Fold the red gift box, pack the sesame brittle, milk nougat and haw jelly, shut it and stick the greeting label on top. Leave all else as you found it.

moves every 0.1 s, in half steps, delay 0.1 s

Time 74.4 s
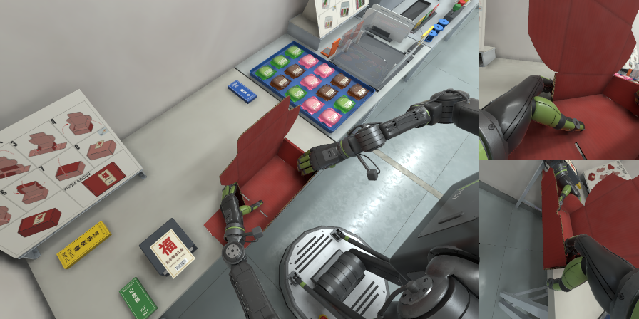C561 R564695348493598517404498472063t515508625i521586626m504586625r488588621l473589609e659645379 L504701328548555569562534430090t537506623i520393624m504409626r488393622l472395602e529663215

R497498526488476493500l499502499
Rr499497500l498502499
Rl499500500
hold
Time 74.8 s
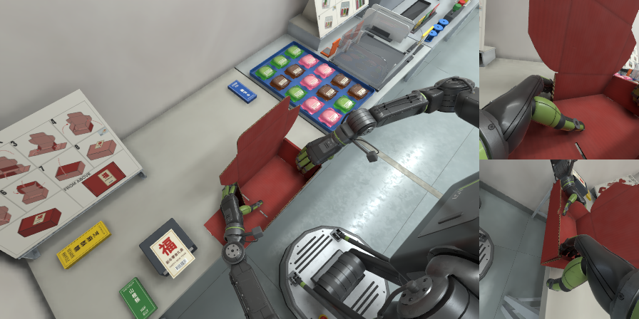C561 R564695352495600508410499456063t515508625i521586626m504586625r488588621l473589609e658639383 L504701328548555569562534430090t538506623i520393624m504409626r488393622l472395602e529663215

Rr499496501
R500502510498498498500t500503500i500497500m500495500r500499500l500494500
R497500516496490498500
R495500520496486498500t500503500i500497500m500499500l500497500
R493502518498484498500t500503500i500496500m500501500l500502500
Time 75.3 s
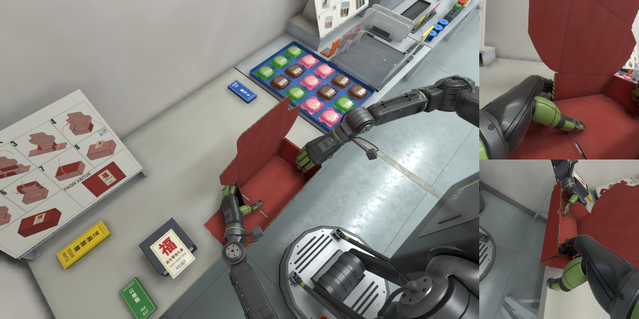C561 R564695352496600506412499453059t515510625i521584626m504584625r488588621l473586609e657638384 L504701328548555569562534430090t538506623i520393624m504409626r488393622l472395602e529663215

R491502518498484498500t500503500i500496500
R489502516496484496500t500503500i500496500
R489502514496484496500t500503500i500501500
R489502514498484498500t500504500e478490503
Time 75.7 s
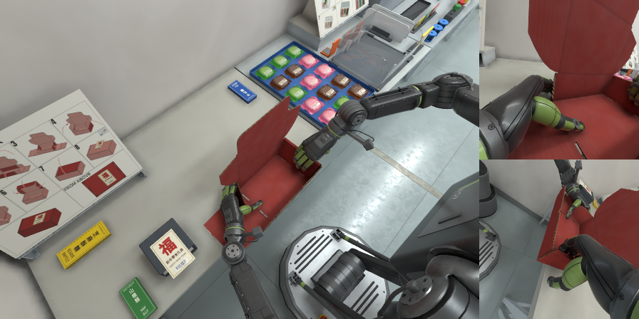C561 R562695355497600503418499442056t515513625i521582626m504585625r488587621l473588609e654636385 L504701328548555569562534430090t537506623i520393624m504409626r488393622l472395602e529663215

R489502514498484498500
R489502512496484496500t500503500i499501500
R490502510496486498500t500504500
R490500508498488498500i500501500
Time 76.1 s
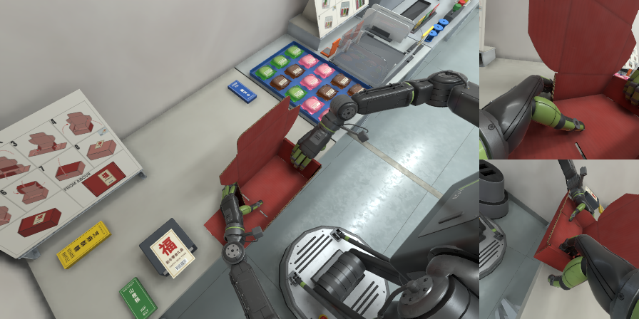C561 R560695357499600501426500433054t515516625i521584626m504585625r488587621l473588609e649635385 L504701328548555569562534430090t538506623i520393624m504409626r488393622l472395602e529663215

R492500504498492498500t499504500i500501500
R494500500i500501500
R496502498t500503500i500501500
R496502498t500503500i500501500
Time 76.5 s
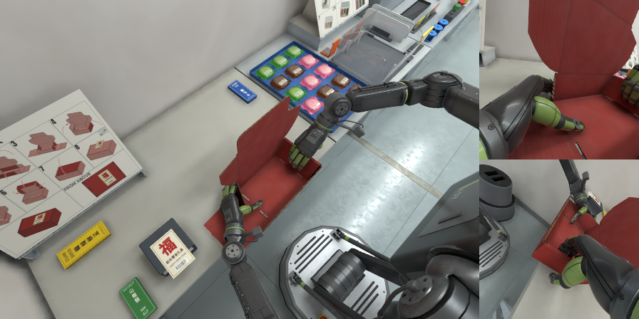C561 R558695357499600499431499428050t515521625i521586626m504586625r488587621l473588609e646635385 L504701328548555569562534430090t538506623i520393624m504409626r488393622l472395602e529663215

R496502498t500504500i500502500
hold
Rt500504500
Rt500504500i500502500
